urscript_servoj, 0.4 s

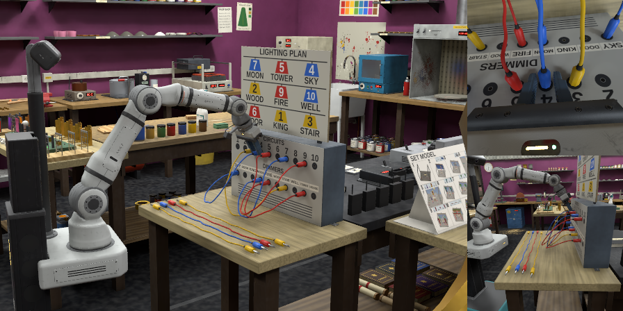R joints -6 28 75 6 48 -12, 753 88 1081, 48 13 -87, -25 97 1, 27. Torso joints 416. Base. Camera -300 -2013 1587, 40 89 -22, 91 -41 0
servoj([-0.0999, 0.4849, 1.3156, 0.1110, 0.8304, -0.2064])
rq_move(192)
set_torso([0.416])
set_base([0.000, 0.000, 0.0000])

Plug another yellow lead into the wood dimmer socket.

servoj([-0.0963, 0.4609, 1.3242, 0.1132, 0.8439, -0.2106])
rq_move(183)
